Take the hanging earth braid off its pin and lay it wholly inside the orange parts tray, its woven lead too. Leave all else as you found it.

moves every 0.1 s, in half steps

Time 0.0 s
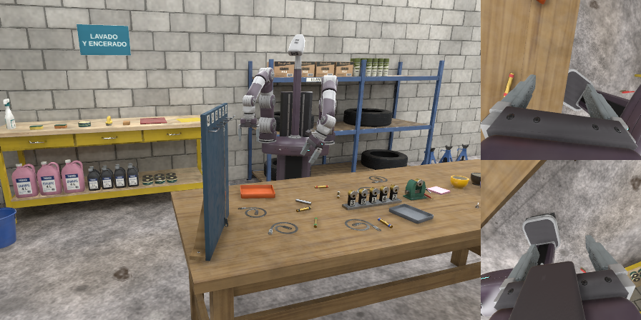C516 R513603720500600501401500515094e542509771 L591620679457590507473479594094e629520722

R501498502 L501498502
R501494502 L501494502
R501486502e500486500 L501486502e500486500
R501472502e499472498 L501472502e499472498
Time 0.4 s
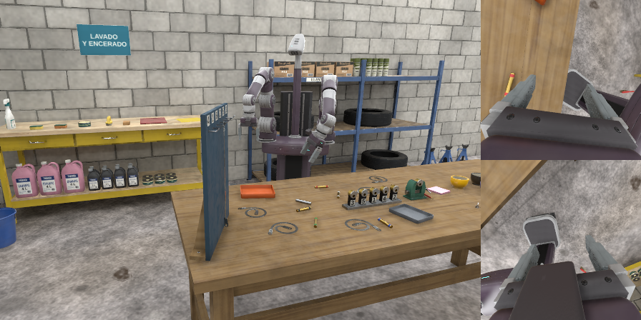C516 R513602720500600501401500515094e542508771 L591619679457590508473479594094e629519723

R501460502e500460500 L501460502e500460500
R501450502e502458503 L501450502e500456504
R502446503e503456505 L501446502e501454506
R502448503e502456503 L501448502e500454504
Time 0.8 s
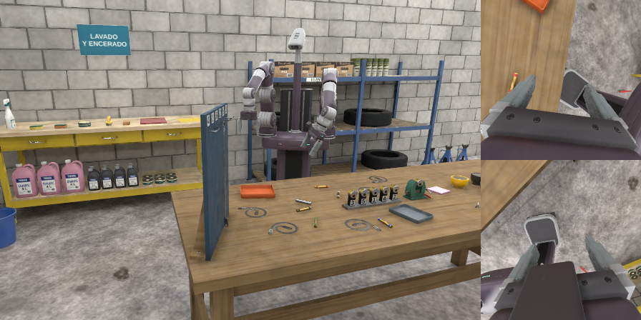C516 R513591721500600501401500515094e542499771 L591608679457590508472479594094e629510723

R501454502e500456500 L501454502e501456502
R500456500e500458500 L501456502e500456500
R501460502e499458498 L501458502e499458498
R501460502e500458500 L501460502e499458498
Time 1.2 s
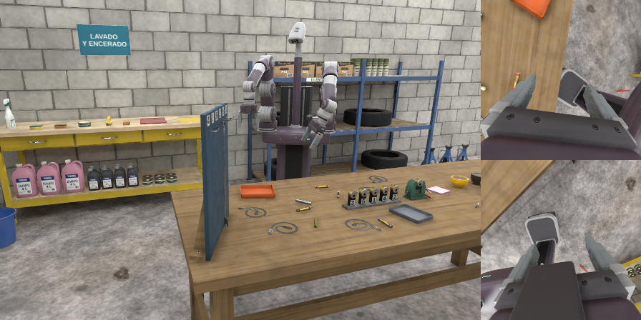C516 R513583720500600501401500515094e542490771 L591600679457590508472479594094e629501723

R501458502e500458500 L501458502e500458500
R501456502e500458500 L501458502e500460500
R502456503e500458500 L501456502e500458500
R502458503e500458500 L501456502e500458500
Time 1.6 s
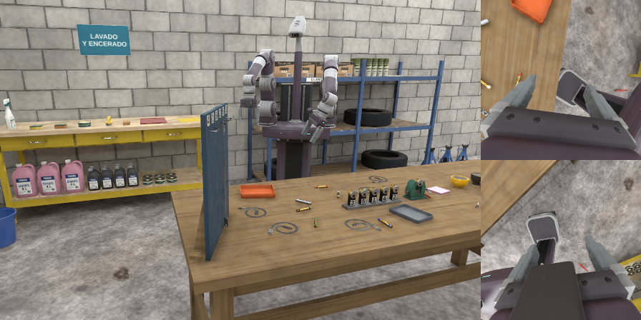C516 R513573720500600501401500515094e542481771 L591590679457590508473479594094e629492723

R501458502e500458500 L499458503e500458500
R501458502e499458498 L501458502e500458500
R501462502e498458497 L502464503e500460496
R501474502e496464493 L501474502e499468494
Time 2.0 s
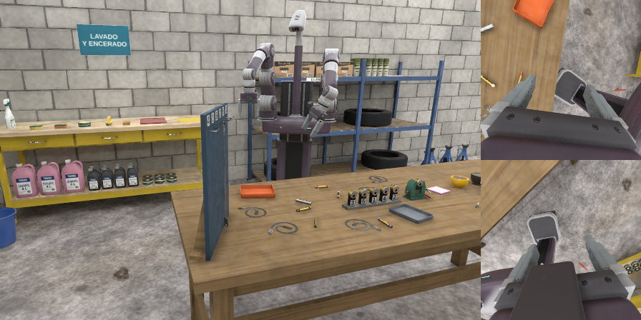C516 R513566720500600501401500515094e542473771 L591582679457590508473479594094e629484723

hold
hold
hold
hold
L502496503
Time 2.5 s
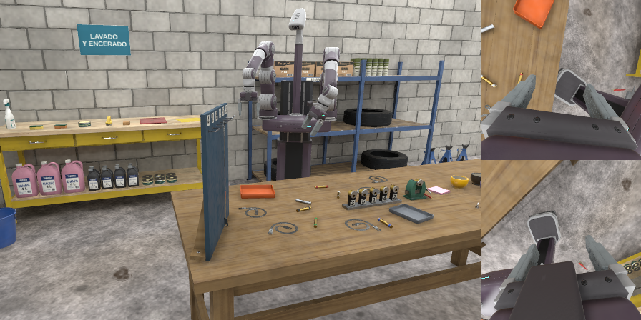C516 R513565720500600501401500515094e541470770 L591582679457590508473479594094e629482722

hold
B500498501
B500495503
R499498503 B500491505
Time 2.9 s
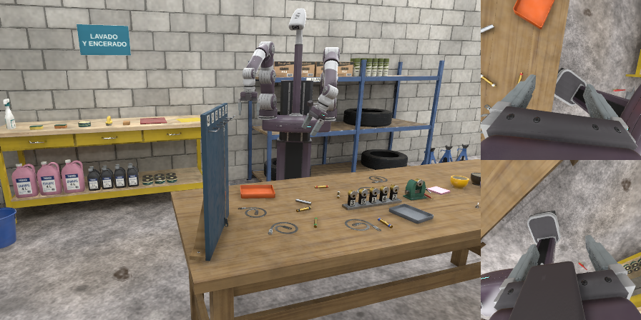C516 R513565720500600501401500515094e541470770 L591582679457590507472479594094e628482723

B500487507
B500484509
B501480511
B501476513
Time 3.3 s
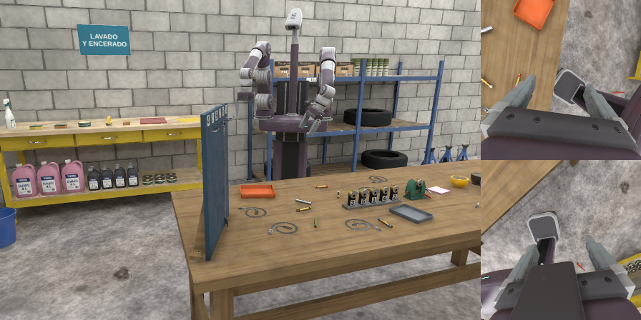C516 R509565719500600501401500513094e535470770 L588582680457590507470479593094e623482725

B501473515
B501469517
B501466519
B501462521
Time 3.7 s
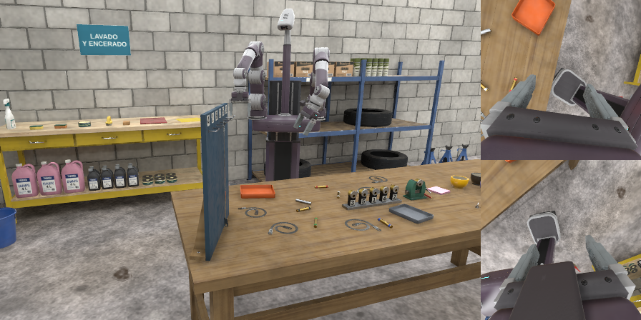C516 R499565716500600501400500507094e523470768 L580582681456590504465479591094e614482727

B501459522
B501456524
B502453526
B502449528
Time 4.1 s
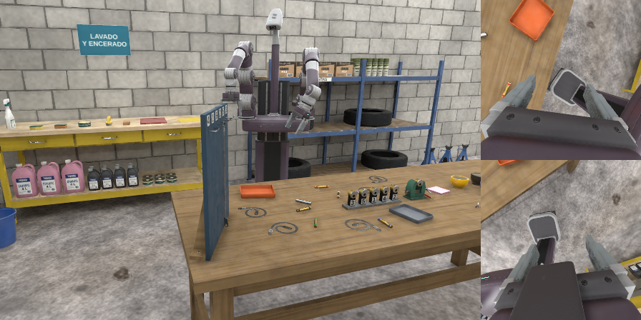C516 R486565712500600501400500500094e506470765 L569582682456590501459479589094e599482731

B502447530
B502444531
B503441532
B503439534
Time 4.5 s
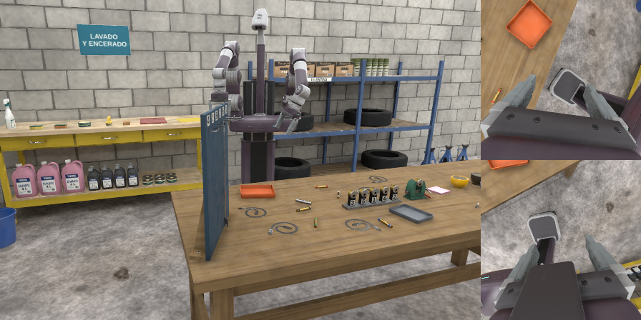C516 R469565705500600501400500491094e485470760 L555582683456590497451479585094e581482734

B503437535
B503435536
B503432537
B503430539
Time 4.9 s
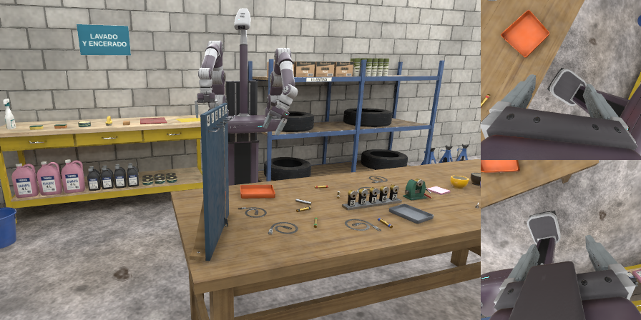C516 R451565694500600501402500481094e461470751 L539582681457590493443479579094e559482735

B504429540
B504427540
B504426541
B504425542
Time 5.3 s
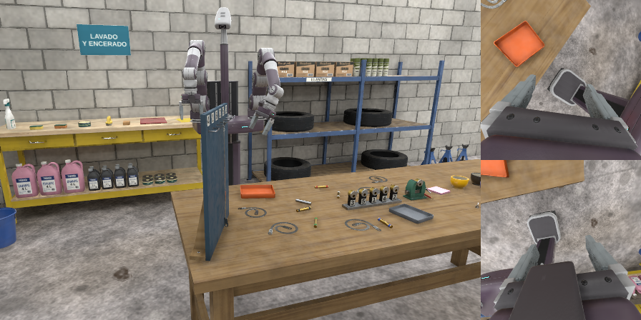C516 R434565682500600501404500471094e435470738 L523582679458590488435479573094e535482734

B504423542
B503422542
B504422543
B504422544
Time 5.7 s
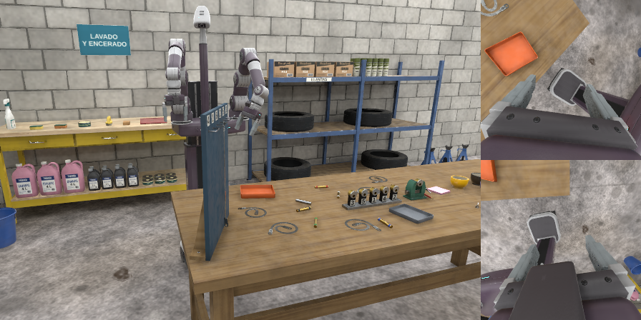C516 R416565666500600501409500459094e410470721 L504582673460590483426479564094e509482729

B504421544
B504420544
B505421544
B504421543
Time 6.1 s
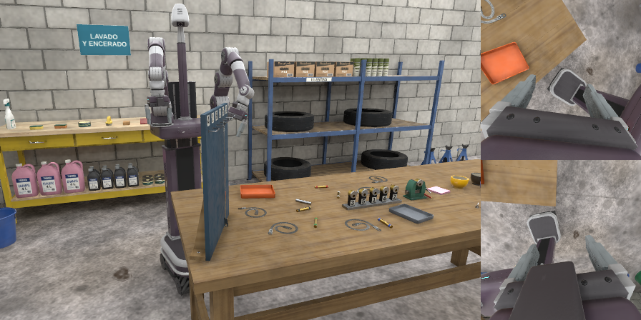C516 R399565646500600501415500448094e386470700 L486581665462590478419479554094e483482721

B504421543
B504422543
B504423543
B504424542
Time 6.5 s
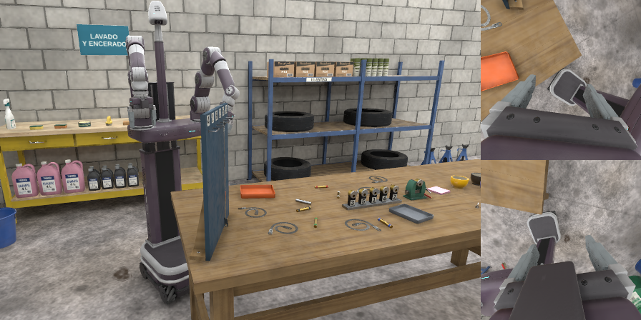C516 R385565625500600501422500437094e366470677 L469581654465590473412479543094e459482710

B504425542
B504426541
B504427540
B503429539
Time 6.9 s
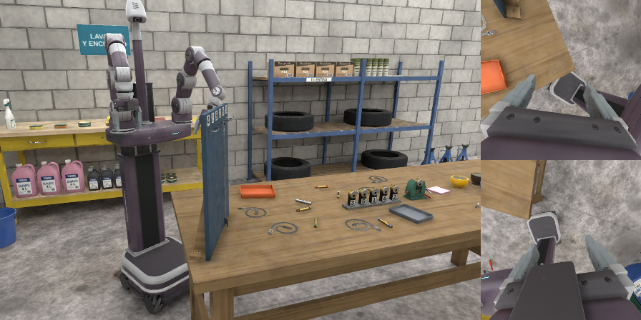C516 R374565601499600501431500427094e349470652 L452581641469590469407479531094e438482697

B503431538
B503433537
B503434536
B503437535
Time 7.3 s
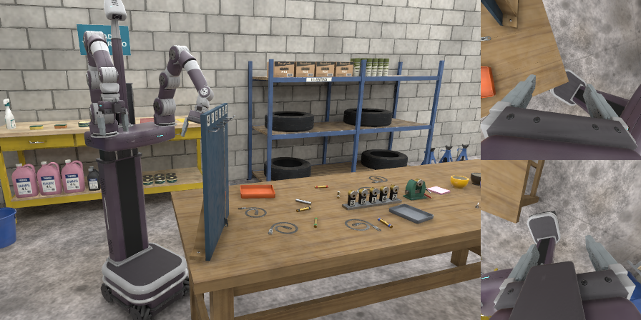C516 R367565580499600501440500420094e336470629 L440581629473590466404479521094e420482682

B503439534
B503442532
B502444531
B502447529
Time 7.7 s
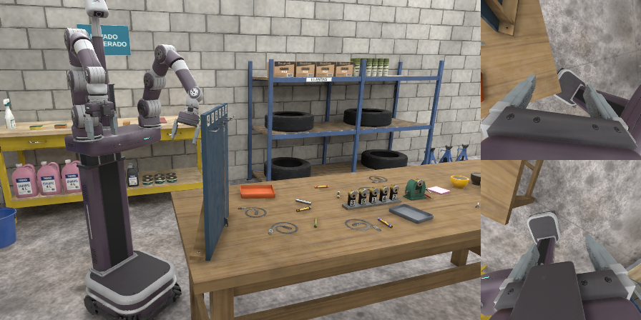C516 R363565563499600501447500416094e328470607 L432581618476590464403479513094e406482669

B502450528
B502453526
B502456524
B501459522
